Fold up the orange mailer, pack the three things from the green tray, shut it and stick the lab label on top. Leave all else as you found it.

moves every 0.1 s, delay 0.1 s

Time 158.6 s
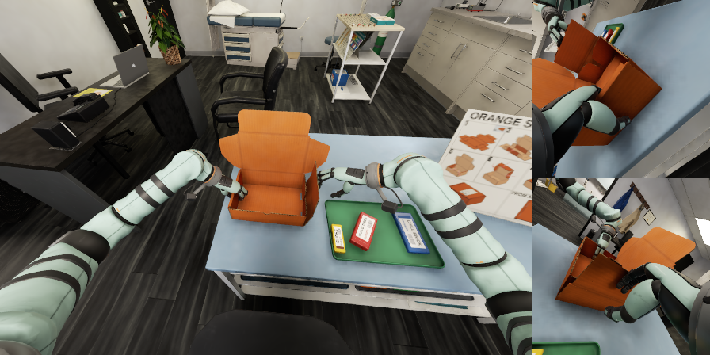C550 R540605328469594512418467547036t513515604i517564606m504564605e609596257 L471630339501599514400500506003t513462602i518446604m504445602e401593281 E504540

R481500501507494494500i501500500
R482502501506494493500
R482505502506493493500e486504512
R483508502506492494500
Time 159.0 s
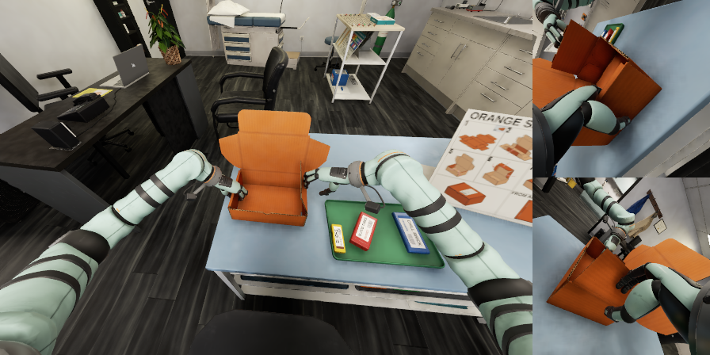C549 R532606330477595519411472536035t513515604i518562605m504564605e604597262 L471630339501599514400500506003t513462602i518446604m504445602e401593281 E504540

R486512502505492495500
R491514503504493497500i500504500
R496514502503495500500i500504500
R499513502503497501500i500505500
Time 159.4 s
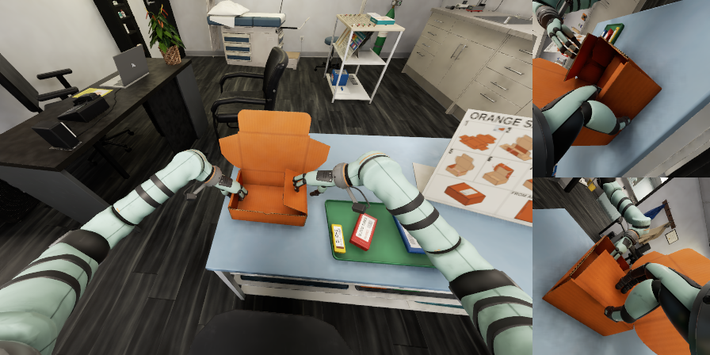C549 R528611331480595523406475524035t513515604i518562605m504564605e600600263 L471630339501599514400500506003t513462602i518446604m504445602e402593281 E504540

R500511503502497499500
R500510502501498496500
R500508501500499492500 Lm500511494
R500506501498500489500i499500500
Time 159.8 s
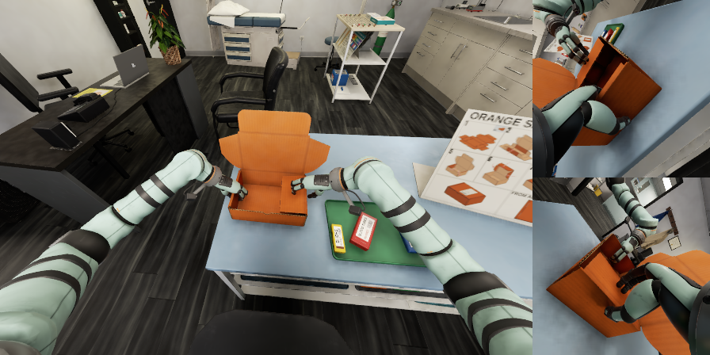C549 R527616332482595525405477519037t513515604i518566605m504564605e599600264 L471630339501599514400500506003t513462602i518446604m504445602e402593281 E504540

R500503500498501492500i499499500
Rm500500501
Ri500498500
R501500500500500499500i500497500
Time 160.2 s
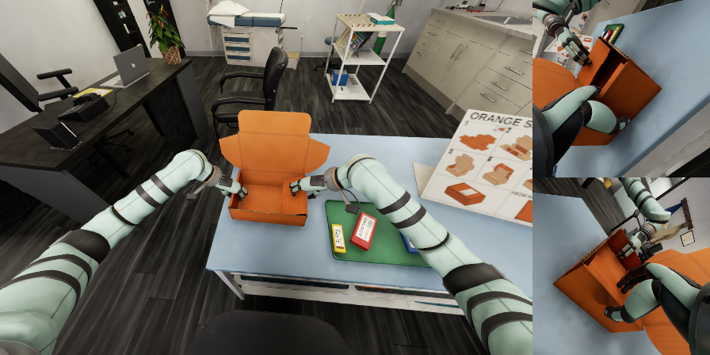C549 R528617332490597523403486520037t513515604i517566605m503564605e599598266 L471630339501599514400500506003t513461602i518446604m504445602e402593281 E504540

hold
R501501500
R500503500499500495500
R499505500498500490500
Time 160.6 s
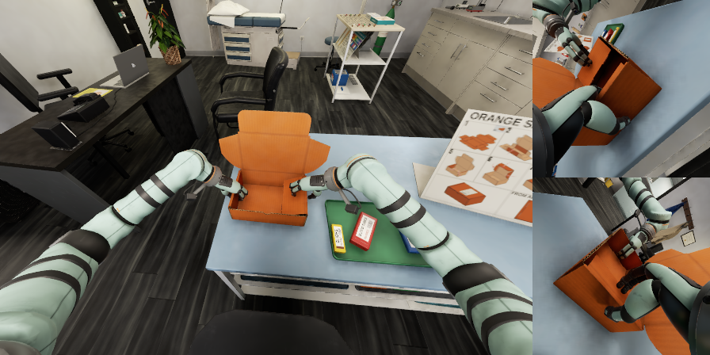C549 R528617332492597523403487520036t513515604i517565605m504564605e599597267 L471630339501599514400500506003t513462602i518446604m504445602e402593281 E504540

R499509500497500490500
R500511500498500493500i501498501
R502512500498500496500
R503513500
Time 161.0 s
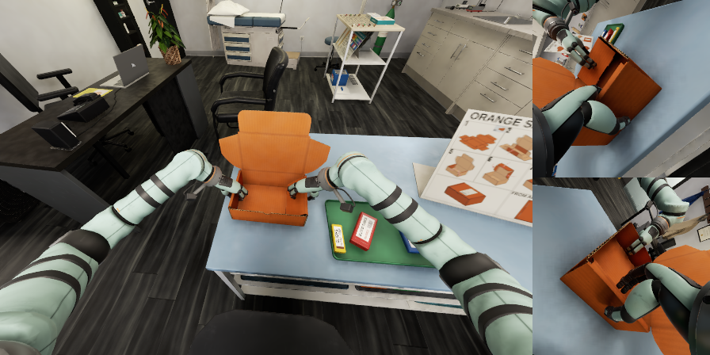C549 R528621332503598521402499519036t513515604i518564606m504564605e597596270 L471630339501599514400500506003t513461602i518446604m504445602e402593281 E504540

R503513500497499500500i500498500
R503513500496498501500i500498499e495506499
R503511500497498500500
R503509499497499500500i500499499
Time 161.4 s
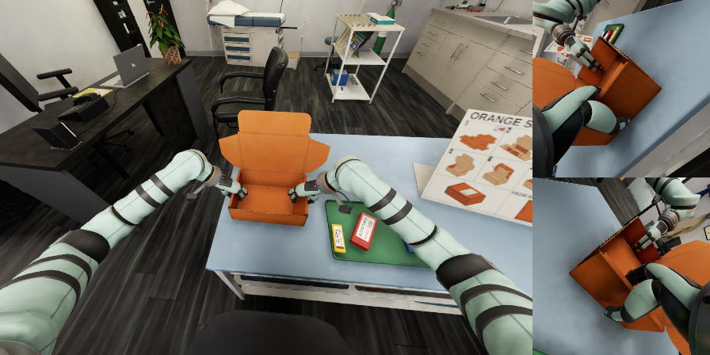C550 R529627332503599516402500517036t513515604i518563606m504564605e596598269 L471630339501599514400500506003t513461602i518446604m504445602e402593281 E504540

R502505499
hold
hold
Rt500502501i499500500
Rt500504501
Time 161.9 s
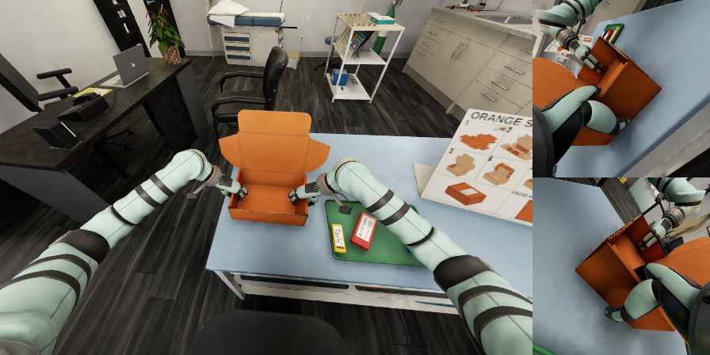C550 R529629332502599514401500517036t513515604i518563605m504564606e596598269 L471630339501599514400500506003t513461602i518446604m504445602e402593281 E504540

hold
Rt499505500
Rt499505500i501500501
Rt500505500
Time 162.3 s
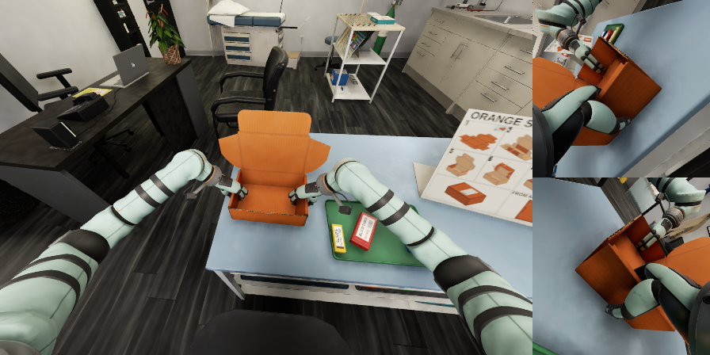C550 R529629332503599514401500517031t513521605i517564605m504564606e596598269 L471630339501599514400500506003t513461602i518446604m504445602e402593281 E504540

Rt500505500
Rt500504500
Rt500504500
Rt500504500
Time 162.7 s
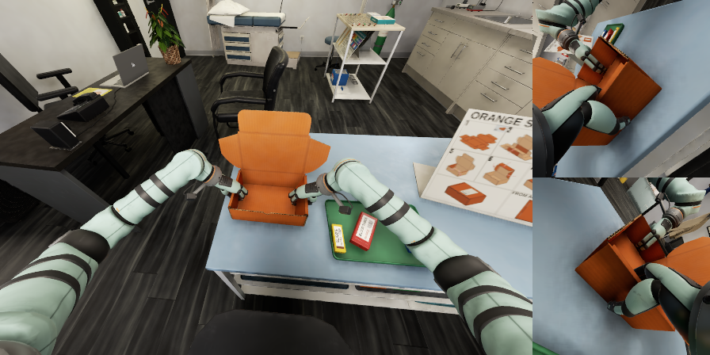C550 R529629332503599514401500517026t513526605i518565606m504564606e596598269 L471630339501599514400500506003t513461602i518446604m504445602e402593281 E504540

Rt500503500
Rt501514495i499488497m500494498
Rt503527488i499478494m500489497
R500499500t505536479i499472490m500485495
R500499500i499475491m500488496
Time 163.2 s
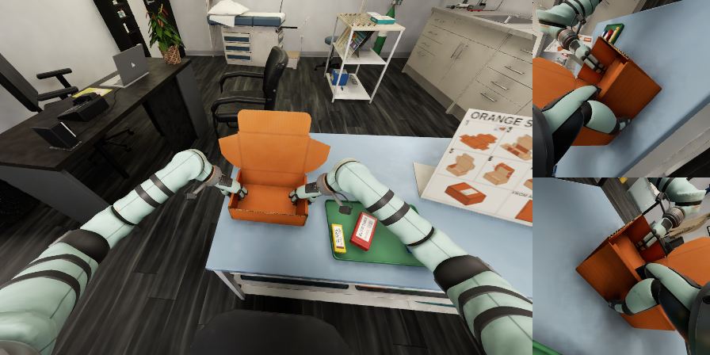C550 R529629332503599514401500517015t513530604i518557605m503558604e596598269 L471630339501599514400500506003t513462602i518446604m504445602e401593281 E504540

R499501499t505534480i499478492m500490497
R497503499t505530481i499486494 Lt503477487
hold
R497501499
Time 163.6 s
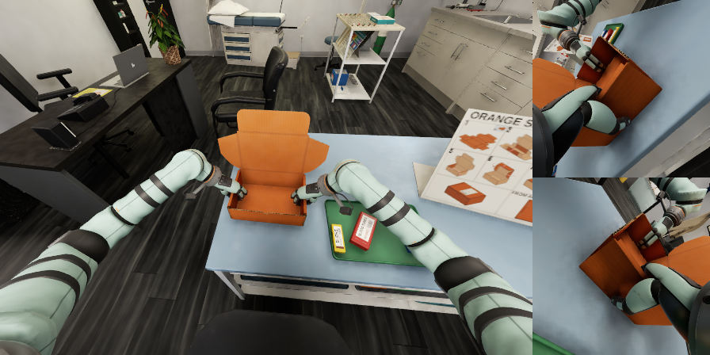C550 R530630332503599514401500517004t512535602i517551603m503552602e596598268 L470630339500599514400500506003t513463602i518447604m504446601e401593281 E504540

hold
R497501500
Rt504523488i500489496 Lt502482491i500511496m500508496
Rt501508497i500496499m500499500 Lt500494498i500504499m500503499
Rt500499500i500501500m500501500 Lt500501500i500499500m500499500
Rt500499500 Lt500501500
Rt500499499i500502500m500503500 Lt500501499i500498500m500498500
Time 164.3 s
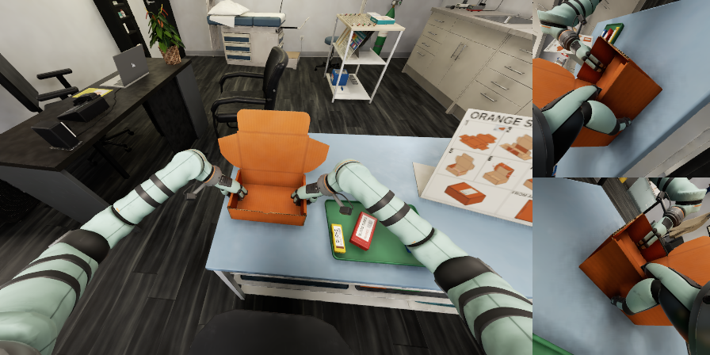C550 R530630332503599514401500517007t512532603i517551603m503553602e595599268 L471630339501599514400500506006t513465603i518446604m504445601e401593281 E504540

Rt500500499i500503500m500503500 Lt500501499i500497500m500497500
Rt500494500i500507501m500507501 Lt500507500i500493501m500493501
Rt501482501i500514502m500513502 Lt500522501i500486501m500486502
Rt501478501i500513502m500512502 Lt500523501i500489501m499488503
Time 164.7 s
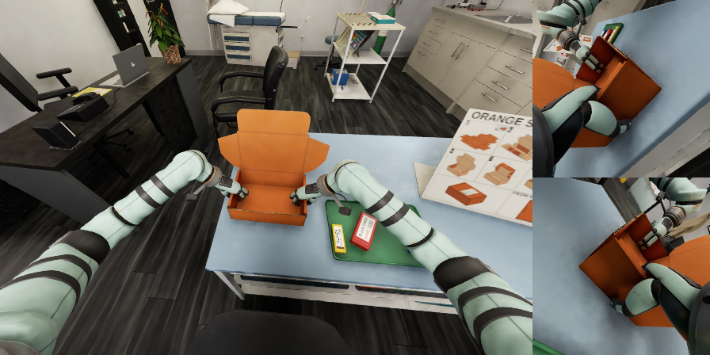C550 R529630332503599514401500517016t512528603i518556604m503558603e595599268 L471630338501599514400500506016t513469603i518441604m504440602e402593281 E504540

Rt501485501m500508502 Lt500516501
Rt500494501i500502500m500502501 Lt500506501i500500501m499498502
Rm500499501 Lm500502501
R500497499 L500497499m500503500
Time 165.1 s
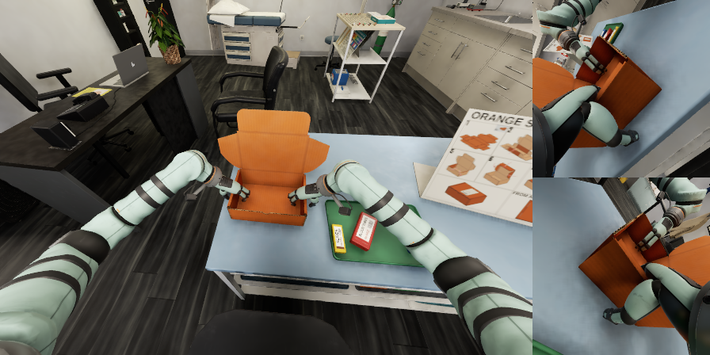C550 R529630332503599514401500517043t513511604i518567605m503568605e595599268 L471630338501599514400500506044t512488604i518433605m503430605e402593281 E504540

R500490499t500501500m500499500 L501490499m500503500
R501482499500501500500 L502482499500499500500
R501477499500502500500 L502477499500498500500
R500474499500502500500 L502474499500497500500
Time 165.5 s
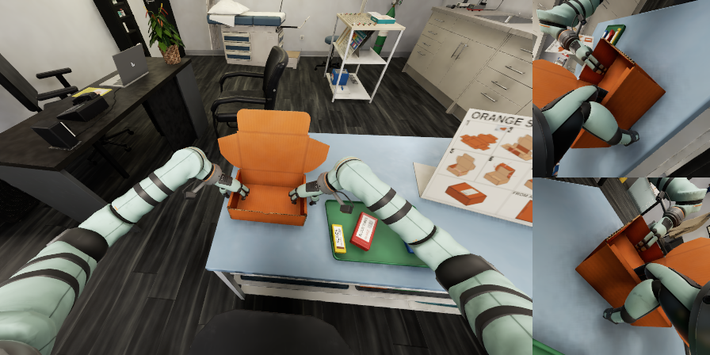C550 R530625332503599514402500518042t513512604i518566605m503566605e597595270 L471625338500599514400500505041t513488605i518434606m503433605e400590282 E504540

R501474499500502500500 L501474499e499491506
R501475498 L499474499
R502476499 L499476499
R502479499 L499479499
